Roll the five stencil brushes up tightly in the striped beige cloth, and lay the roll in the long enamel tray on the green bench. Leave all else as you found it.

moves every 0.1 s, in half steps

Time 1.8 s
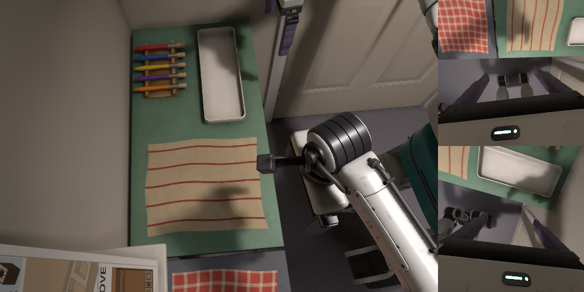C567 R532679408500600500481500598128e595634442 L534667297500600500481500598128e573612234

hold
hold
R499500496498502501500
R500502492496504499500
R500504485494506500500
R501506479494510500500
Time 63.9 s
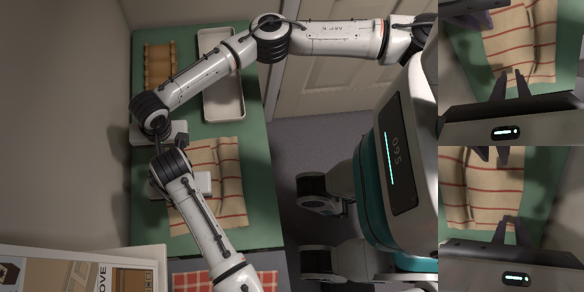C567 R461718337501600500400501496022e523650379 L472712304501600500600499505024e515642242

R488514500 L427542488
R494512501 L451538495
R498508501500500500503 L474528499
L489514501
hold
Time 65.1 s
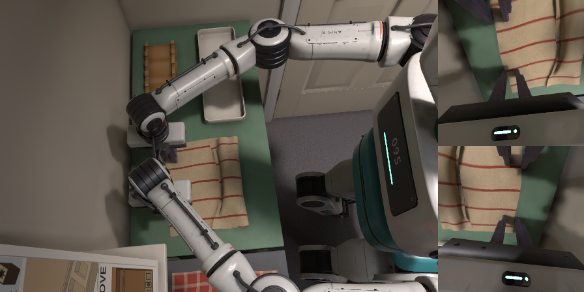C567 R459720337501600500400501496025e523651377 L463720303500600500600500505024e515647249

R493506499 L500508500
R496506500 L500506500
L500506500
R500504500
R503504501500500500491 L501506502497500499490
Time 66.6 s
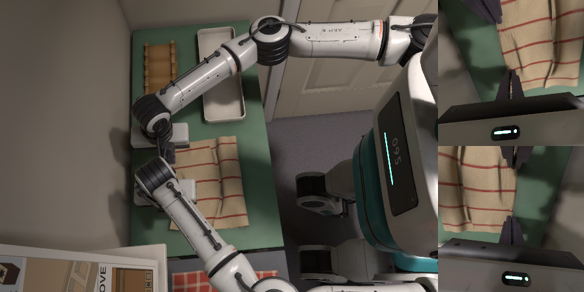C567 R461720337499600500400499495002e523652379 L465720304500600500600500504005e515647248

hold
hold
hold
hold
R511486503 L510486497
R524464502 L520466498499500498500
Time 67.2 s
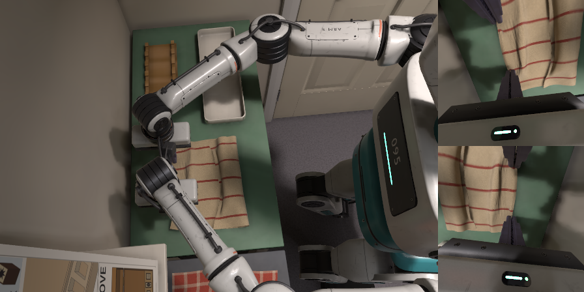C567 R462718337500600500400500495002e524652380 L467718303500600500600500504002e515647246

R541440504 L536442498
R559430504501502497500 L553432500
R574432505e515472556 L567432501e502458467
R583438504e517472555 L576438501
R590444505 L582444503
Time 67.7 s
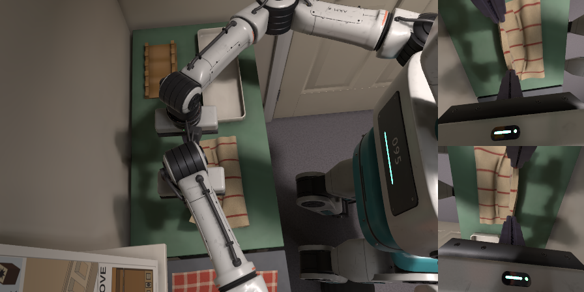C567 R480701338499600500400499496002e527645394 L483701304499600500600501504002e516637237

R594450505 L586450502
R599464504e523478549 L591462502e502490487
R603476504e523474549 L596476504e506482485
R604494506e524484544 L596498504
R601514505 L593518503
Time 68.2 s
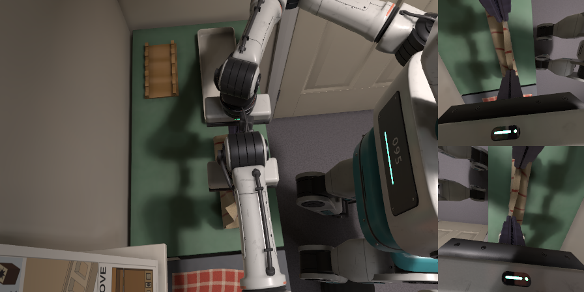C567 R507694339499600500400499496002e533640407 L508695305499600500600501504002e518632231

R587540504 L577544503
R570560502 L557564503
R545572502 L535574501
R524574502499500498500 L518572499499500498500
R512564500 L506558499
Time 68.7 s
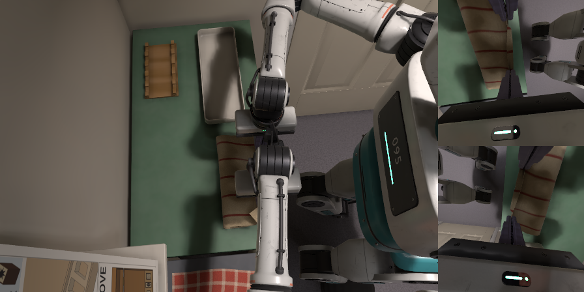C567 R520709340501600500400501496002e537649413 L519710305500600500600500504002e517640230

R505546502500500500512 L502544499500500500512
R503524501 L500524500
hold
hold
R502500499 L503502501
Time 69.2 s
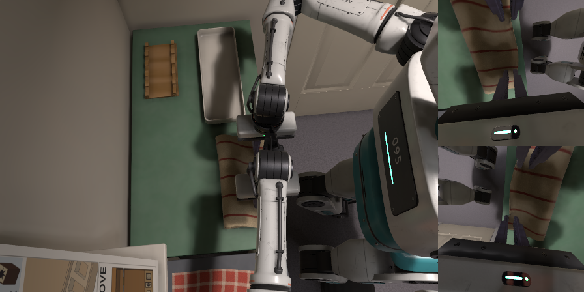C567 R521716340501600500400501496014e537652413 L520716305500600500600500504014e517644230

R513506499 L516506500
R526510501 L531510501500500500503
R536508503 L540504503
R538500502500500500508e505496509 L538490502500500500511
R523474501e500480504 L512462498502500499500e502476492
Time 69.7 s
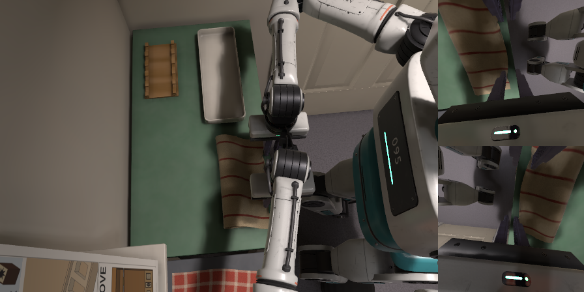C567 R529716340500600500400500496016e539652415 L528715306500600500600500504028e517644231

R501450502500500500524 L483442491509500500515e508470470
R468452509 L459456484521500500500e520488429
R439470514500500500518 L444484478532500500516
R425488517 L437498478537500500500
R418498518502500499517 L437498478538500502515
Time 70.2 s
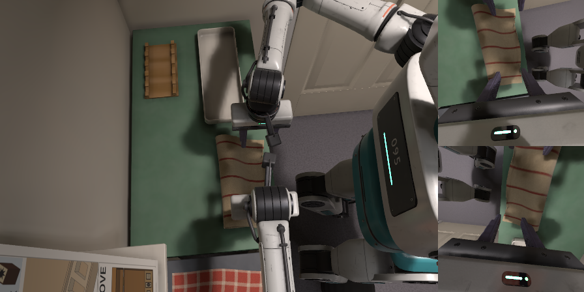C567 R516708344501600500400501496067e538647415 L515707301500597525600499504069e523644212

R419504520 L436500476536500503500
R423506518500500500508 L438500475535500501508
R439504514 L450500480529500502500
R457502510 L465498487520498503500
R478500505 L483498494512498500500
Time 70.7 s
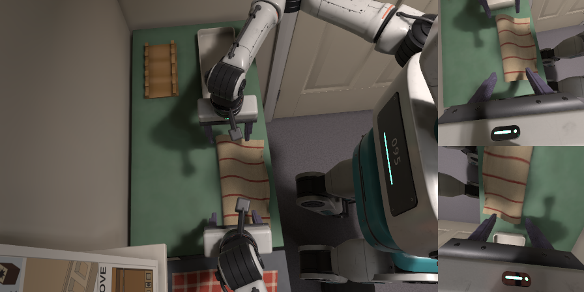C567 R500709347501600500400501496082e536648412 L502707296498587549600499505082e535652196

hold
hold
hold
hold
R498514501499494503500 L507514505499498503500
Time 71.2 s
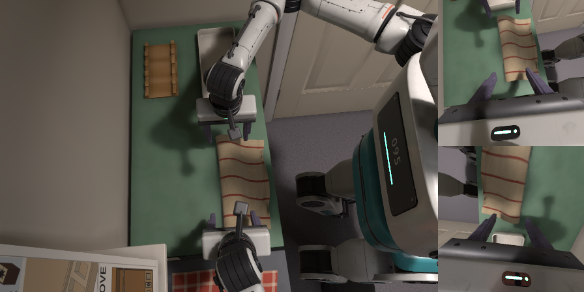C567 R499709347501600500400501496082e536648412 L502707296498587550600500505082e536652195

R497530504499490503500e506508506 L511528508499494503500
R497538504e505512504 L509536504
R498540501e503516501 L505540502
R500536500e503516501 L501538502
R500528500500500500488e500508500 L500530500500500500487
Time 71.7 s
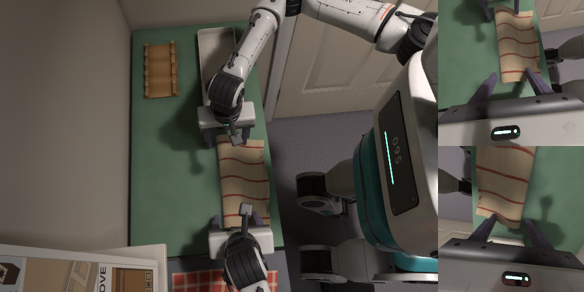C567 R499719348500600500400500492082e537651413 L503717297496587549600500507082e537655195

R500516500e500506500 L500518500
R500506500500500500463 L500508500500500500463
R500502500
R500502500500500500460 L500502500500500500490
R500502500500500500490 L500502500500500500490
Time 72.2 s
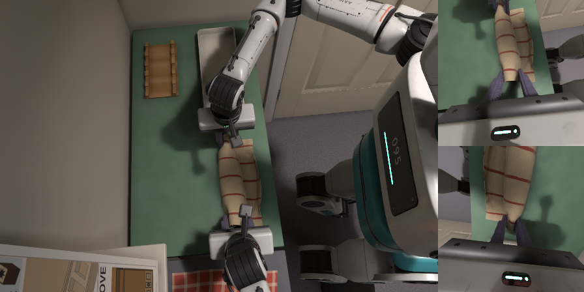C567 R499720348500600500400500492022e537652413 L503719297496587549600500507035e537657195

R500502500500500500490 L500502500500500500490
R500502500500500500490 L500502500500500500490
R500500500500500500490 L499500498500500500490
R500500500500500500490 L499498498500500500490
R500498500500500500490 L500498500500500500490
